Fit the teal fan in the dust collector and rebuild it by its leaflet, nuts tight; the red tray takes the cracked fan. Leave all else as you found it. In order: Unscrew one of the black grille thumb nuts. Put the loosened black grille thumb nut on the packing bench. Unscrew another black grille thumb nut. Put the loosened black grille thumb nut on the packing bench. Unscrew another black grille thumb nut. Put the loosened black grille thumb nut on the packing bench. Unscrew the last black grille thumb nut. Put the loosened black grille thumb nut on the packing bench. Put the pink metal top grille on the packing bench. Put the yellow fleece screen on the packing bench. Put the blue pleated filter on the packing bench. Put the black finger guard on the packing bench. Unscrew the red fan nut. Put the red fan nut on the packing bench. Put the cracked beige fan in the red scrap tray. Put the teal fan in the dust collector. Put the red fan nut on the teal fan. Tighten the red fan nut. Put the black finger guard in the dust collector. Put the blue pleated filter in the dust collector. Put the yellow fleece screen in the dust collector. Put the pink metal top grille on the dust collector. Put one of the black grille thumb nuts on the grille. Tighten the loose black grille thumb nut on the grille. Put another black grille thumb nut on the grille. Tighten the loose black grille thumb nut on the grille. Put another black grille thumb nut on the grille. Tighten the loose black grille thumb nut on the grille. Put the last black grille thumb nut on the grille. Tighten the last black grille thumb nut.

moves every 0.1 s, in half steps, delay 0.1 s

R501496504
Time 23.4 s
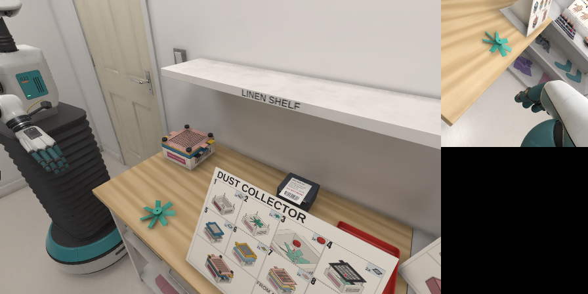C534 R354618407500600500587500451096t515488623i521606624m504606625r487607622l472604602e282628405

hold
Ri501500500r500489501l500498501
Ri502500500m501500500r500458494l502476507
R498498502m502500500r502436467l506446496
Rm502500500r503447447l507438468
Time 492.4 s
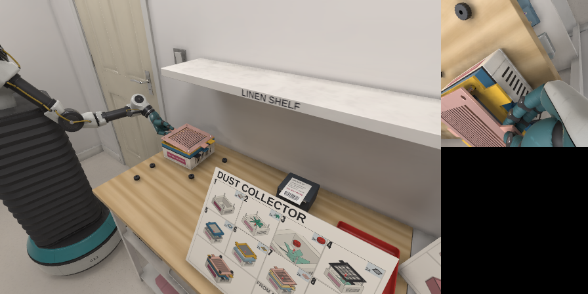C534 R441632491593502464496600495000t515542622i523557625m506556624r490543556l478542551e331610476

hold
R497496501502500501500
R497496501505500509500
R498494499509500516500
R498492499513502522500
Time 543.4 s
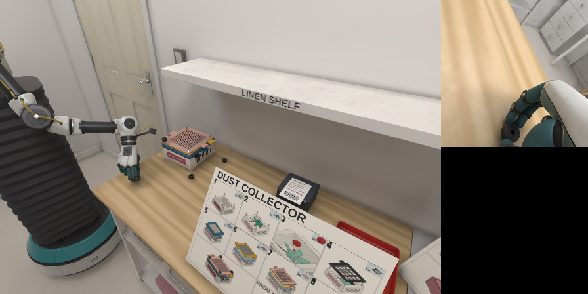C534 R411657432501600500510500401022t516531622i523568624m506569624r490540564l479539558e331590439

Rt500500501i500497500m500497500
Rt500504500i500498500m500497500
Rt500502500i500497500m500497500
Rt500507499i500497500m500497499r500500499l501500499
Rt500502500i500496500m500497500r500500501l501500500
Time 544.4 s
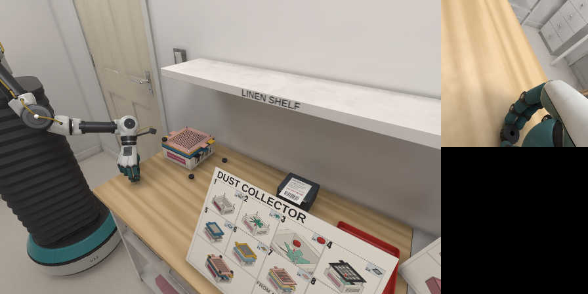C534 R411657432501600500510500401020t515530624i524564625m506566625r490540566l479539559e331590438

Rt500508498i500497499m500496499r500500497
Rt500509498i500496499m500495499r500500497l501500498
Rt501511497i499495499m499494498l501501498
Rr500500497l501501498
Rt501513496i499493498m499492497r500500497l500500498
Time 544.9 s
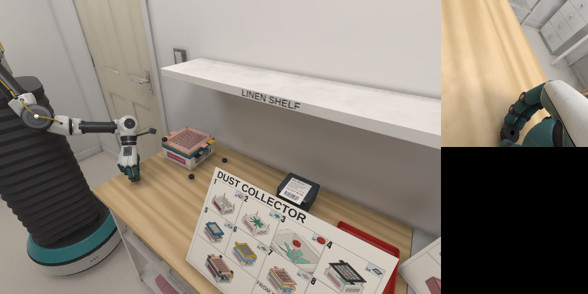C534 R411657432501600500510500401018t515532623i524564625m506565625r490540561l479540555e331590438

Rm500492497l500500498
Rt501513496r500501497l500500498
Rt501514496i499493498l500501498
hold
Rt501515495i499492498m500492497r499501499
R497484501t501516495m500491497l500501499
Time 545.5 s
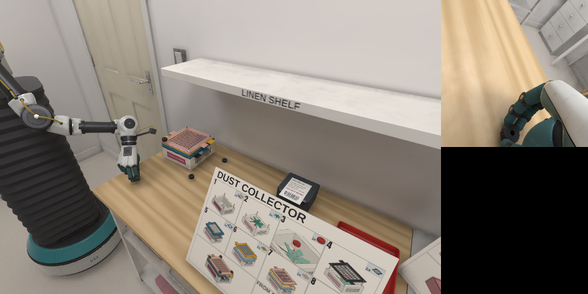C534 R411657432501600500510500401017t515532624i524563625m506565625r491541557l479541552e331590438

R497462501r499502499
R501444503501490503500
R504438506502472507500t501517494
R506440511502452511500i498492497
R509444514503436514500t502518494i498491497m500490496
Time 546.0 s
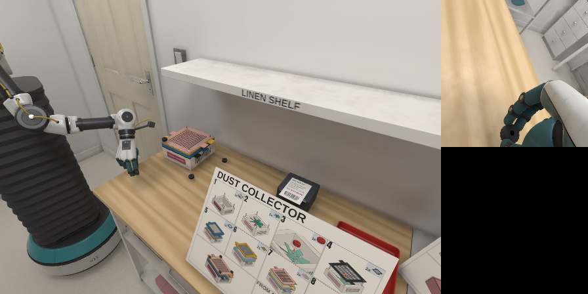C534 R411648433499600500518500402017t515532624i524563625m506564625r490543556l478542551e330588432

R512446518502428516500
R512448518502424516500
R512448520504424517500
R512448520503424519500
R512448520504426517500
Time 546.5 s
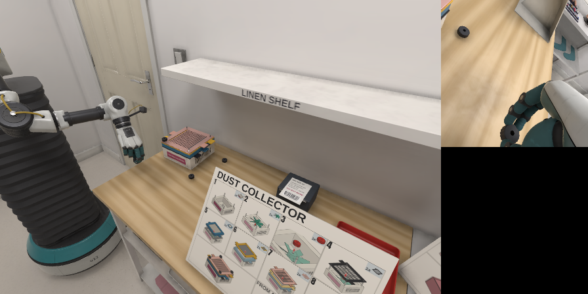C534 R414635437486599497572509431016t515532624i524563625m507564625r490543556l478542551e330579416

R512448520504424517500
R512450518502428516500
R511454517503436514500
R508466514503454510500
R503480508
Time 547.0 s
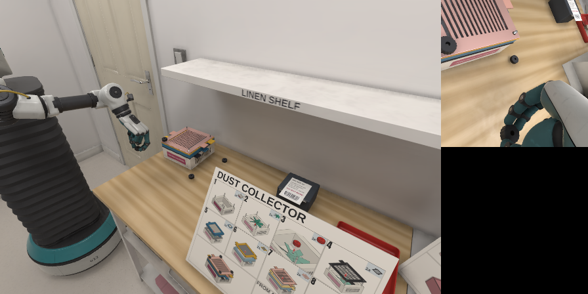C534 R416623441476596487597522488016t515532624i524563625m507564625r490543556l478542551e338559403

hold
R497496501502500501500
hold
hold
hold
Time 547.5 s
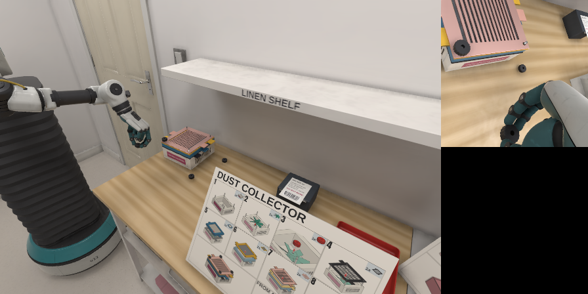C534 R417621441475596485597525498016t515532624i524563625m507564625r490543556l478542551e339554401

B505494500
B513483501
B522472501
B529462502
R512506503 B535455502
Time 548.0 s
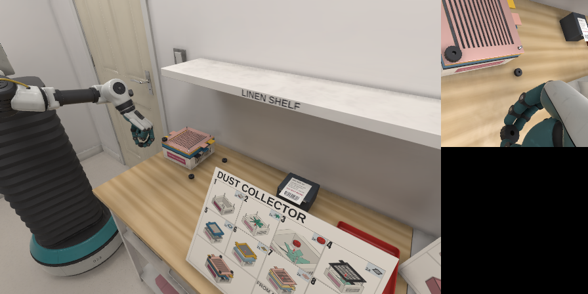C534 R423620440476596485597524498016t515532624i524563625m507564625r490543556l478542551e347555401

B537451502
R499498504498500499500 B537452502
B534456502
B529463501
B521473501
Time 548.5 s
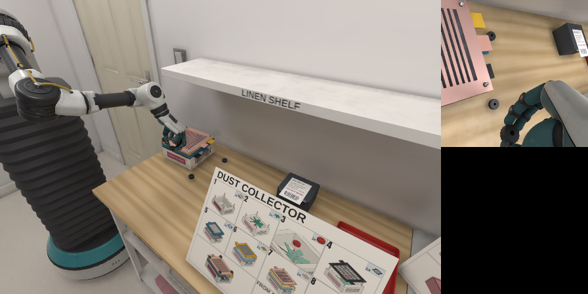C534 R456622436475596485597525498016t515532624i524563625m507564625r490543556l478542551e378555396

B512484501
R489490500
hold
hold
hold
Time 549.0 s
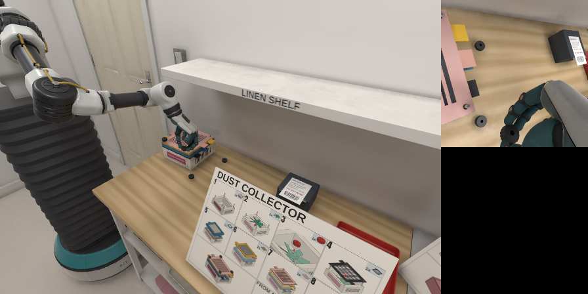C534 R465621435476596485597524499016t515532624i524563625m507564625r490543556l478542551e388554394

hold
hold
hold
hold
hold
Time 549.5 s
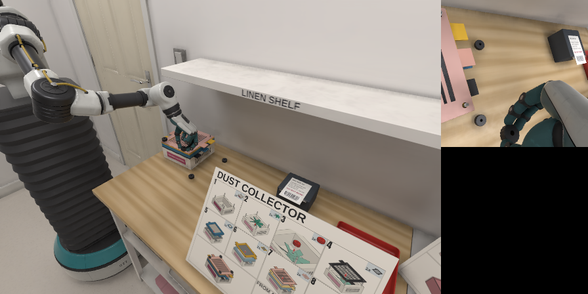C534 R465621435476596485597524499016t515532624i524563625m507564625r490543556l478542551e388555394

hold
R500500511507468499500
R504506521512436498500
R505506526514420497500
R504506527516420498500
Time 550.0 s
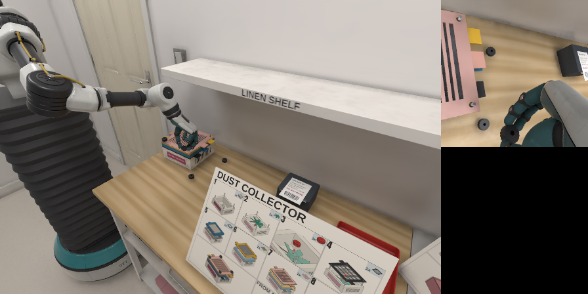C534 R465622437480597484595523520016t515532624i524563625m507564625r490543556l478542551e389548392

R503504525516426498500
R504504523513432499500
R503504519512436498500
R503504520513436499500
R503504520512436498500
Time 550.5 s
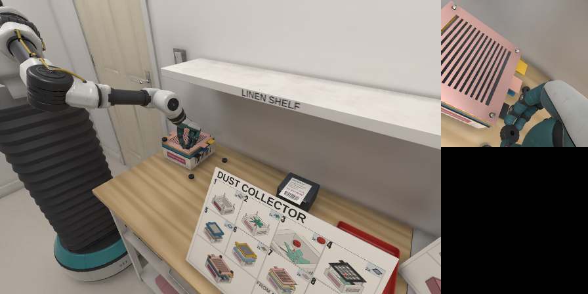C534 R467624442491599486564517575016t515532624i524563625m507564625r490543556l478542551e391547393

R503504520512436498500
R501504520512438498500
R501504518512444498500
R500504515510452497500
R499502513507460499500
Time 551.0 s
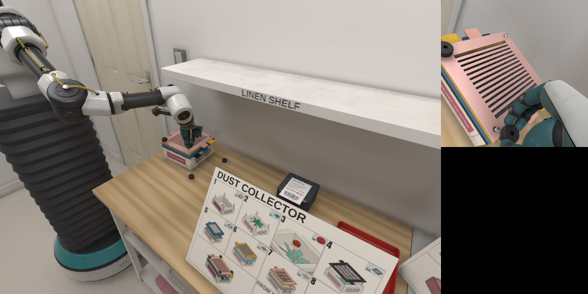C534 R469626447498600494516506599016t515532624i524563625m507564625r490543556l478542551e394560404

R500500511505466498500
R501500509504470500500
R499500508504474500500
R498498506503482499500
hold
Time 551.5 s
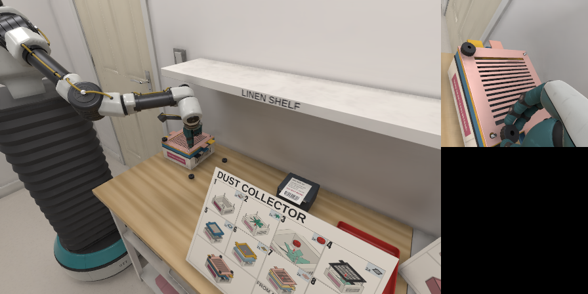C534 R470627450500600500486500599016t515532624i524563625m507564625r490543556l478542551e399564416

hold
hold
hold
hold
R496496500
hold
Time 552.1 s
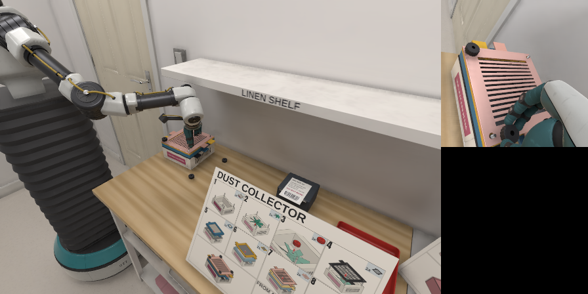C534 R470627450500600500482500598016t515532624i524563625m507564625r490543556l478542551e399565418

hold
hold
R486500497
R478504491
R480506492t503518494m499489495
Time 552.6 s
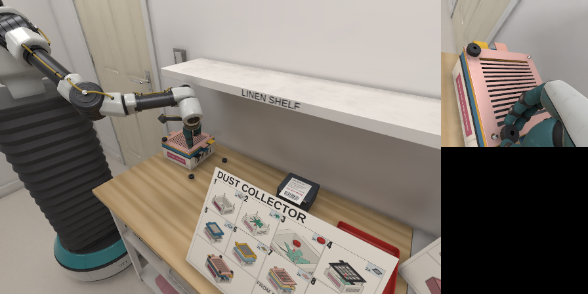C534 R468628450500600500482500598016t515532624i524563625m507564625r490543556l478542551e399565416

R491504496
R497506501
R499508502
R497508503
R496508500
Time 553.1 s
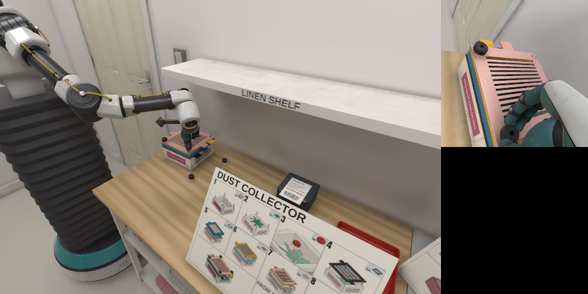C534 R467631449500600500482500598016t517532624i524563625m506563624r490543556l478542551e397565415

R496504500
Rt500518494m500491496
hold
hold
R496496499500534500500t501522493i498490497m499489496
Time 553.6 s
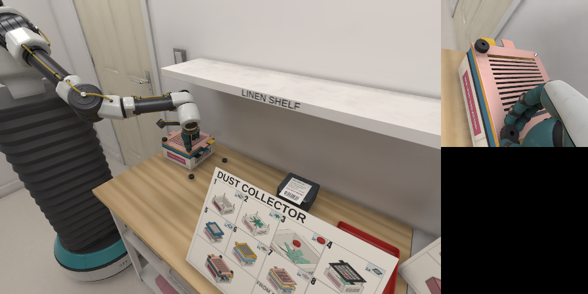C534 R467632449500600500482500598016t516532624i524563625m506564624r490543556l478542551e397566415

R496496499500568500500t501522492
R494496498500582500500
R496496500500574500500i499488496m500488495
R497496501500564500500
R497496501500560500500
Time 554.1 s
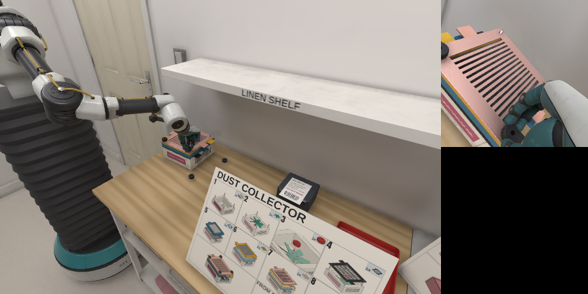C534 R467632449499600500536500593016t515533624i524563625m505564625r490543556l478542551e390559400

R497496501501558498500
R497496501499556497500
R496496500498556499500t502520493i498490497
R497496503500558500500
R497496503501558498500
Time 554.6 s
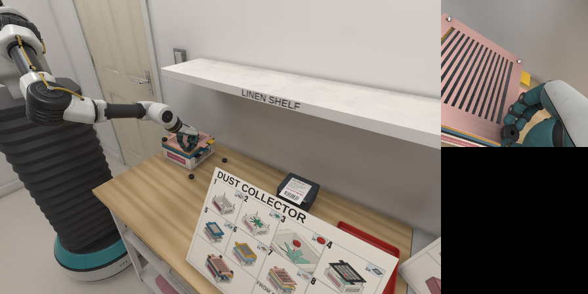C534 R466632449499600500577501564016t515533624i524563625m506565625r490543556l478542551e384557393

R497496501499566497500t503518494m500488495
R497496501498580499500
R497496501498594499500t503516494i498491497m500489495
R497496501498606499500
R497496501498616499500t501516495m500490496
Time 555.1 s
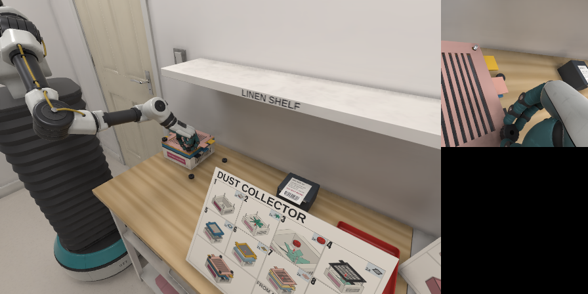C534 R466632450500600501600500502016t516533624i524563625m506564625r490543556l478542551e377572399

R497496501497622501500t501518494i498490497m499489496
R497496503497624501500t501521492i497488496m499488495
R497496503497624501500
R497496501497614501500t500516494i498491497m500491496
R496496500497574501500t500505499i500497499m500497499
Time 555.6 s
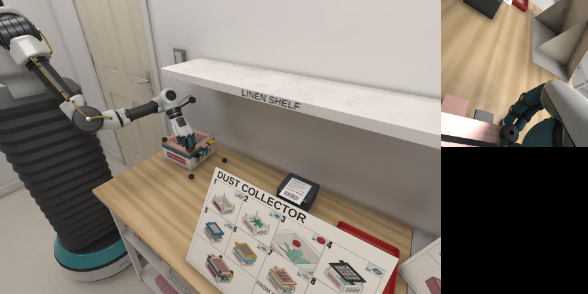C534 R467632450500600501550501414016t516532624i523563625m506564625r490543556l478542551e379590433

R496496500497524501500t500499500i501501500m500501500
R494496500500460500500t500497500i501503500m500503500
R494496498500408500500t500495500i500505500m500505500
R494494498500382500500t499493500i500506500m500506500r500500503l500498504
R496494499500378500500t499494500i499504500m500503500r500499504l500499503
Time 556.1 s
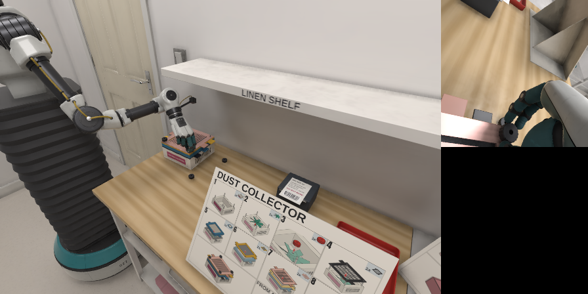C534 R467632450500600500566500425025t516528624i524567625m506568625r490543556l478542551e379590434

R498496499502376501500i499502500r500498507l501498506
R499496502502378501500t500499500r500499504l500499503
R499494504503386499500i500499500r500501504l500500503
R499494504503400499500r500500502l500500502
R499494502503412499500r500500502
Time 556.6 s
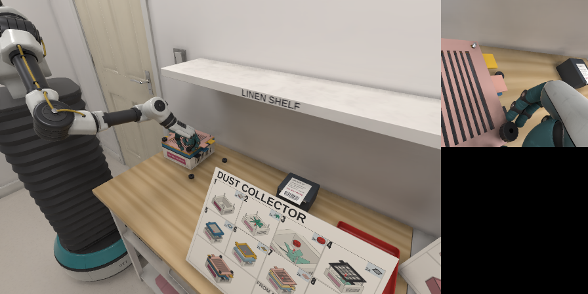C534 R466632449500600499598501518031t515524624i524570625m506570625r490542563l478540557e377573400

R502494501503426499500
R502494501502438501500r500499501l501500501
R502496501500444500500r500499501
R502496501500444500500
R500496500500444500500r500500501l500500501
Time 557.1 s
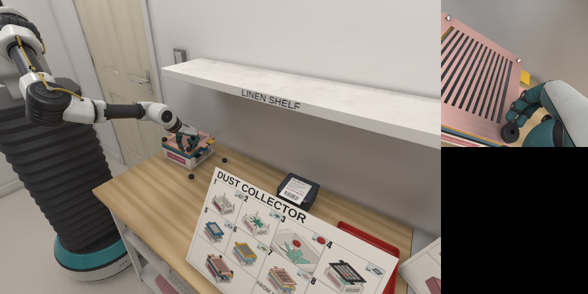C534 R466632449500600500574501567031t515524624i524570625m506570625r490541565l479539559e384557393

R500494500502442501500
R499494502502442501500
R499496504500442500500t500502500i500497500m500497500
R497498503500434500500t500504500i500496500m500496500
R499496502500424500500i500496500m500496500
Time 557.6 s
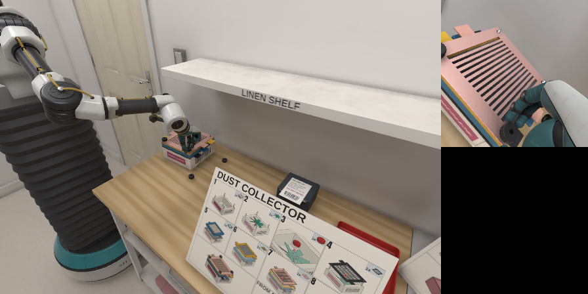C534 R467632449500600500527500596029t515524624i524568625m506569625r490541566l478539560e390559399

R499496504500422500500t499503500i500496500m500496500
R497496503500446500500t499503500i499500500m500501500
R495496502499480502500t500503500i500501500
R495496496497528501500t500503500i500502500
R494496498498564499500t501503499i500496499m500497499
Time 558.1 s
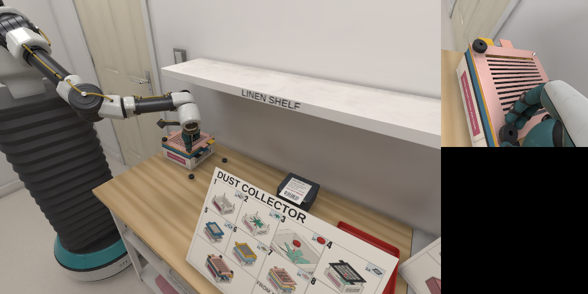C534 R467632449499600500485499599023t515529624i524567625m506567625r490541566l478539560e397566416

R493496497498580499500t501513496i499491498m500491498r500500497l501500498
R493494501501574498500t502521493i498487497m500487496
R497496503501564498500t502521492i498487496r500500497l501500497
R499496502500558500500i498487496m499487495r500500497l501500497
R497496501500558500500t504520493
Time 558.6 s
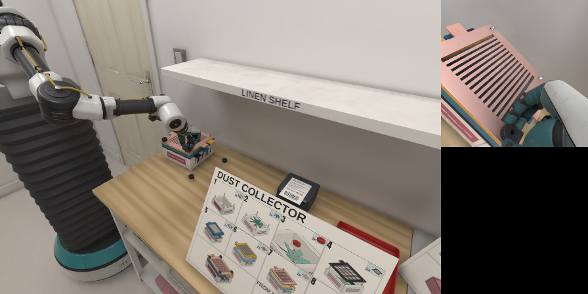C534 R467632449499600500544501590016t514533623i524564625m506565625r490540563l479540557e389558397

R497496501501558498500r500500497l500500498
R497496503501556498500r500500497l500500498
R497496503501556498500l500500498
R497496503500558500500t502521492r500501497l500501498
R497496503500566500500
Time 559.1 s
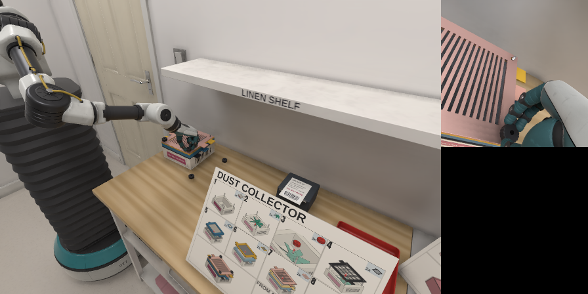C534 R466632449500600500582500557016t515533623i524564625m505564625r490540559l479540554e383558393

R497496503498578499500
R497496501498590499500r500501498l500501498
R499496502498604499500
R499496502498616499500
R499496502498622499500r499502499
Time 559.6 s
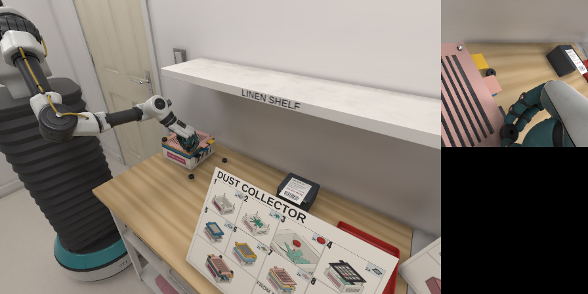C534 R467632450500600501599500483016t516533623i524564625m505564625r490542556l478541551e376577403

R497496501498622499500
R497496501497620501500
R497496501497614501500t501517494i499490497m500491496
R497494501497578501500t500506498i499496499m500497499
R496494500497534501500t500499500i500501500m500501500r500499500
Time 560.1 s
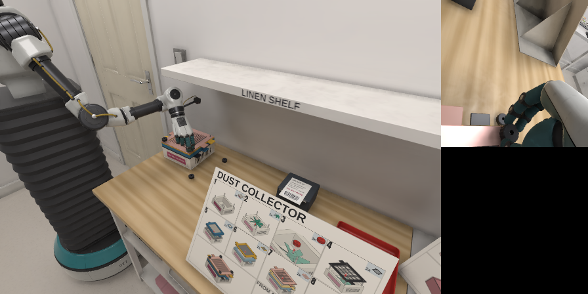C534 R467632450500600501535500406016t515533623i524564625m505564625r489543556l478541551e382590439

Rt500497500i500503500m500502500
R494496498500500500500t501495500i500505500m500504500
Rt500493501i500505500m500505500r500498503l500499501
Rm501503500r500498506l501498505
Ri500501500l500499504
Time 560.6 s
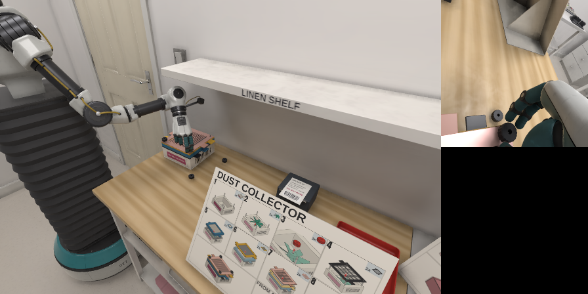C534 R467632450500600500529500404028t515526624i524570625m505569625r490541557l478541551e384589443

Rm501500500l501499503
Rr500500502l500500502
R500496500r500500502
Rl500500502
Rr500500502
Rr500500502l501500502
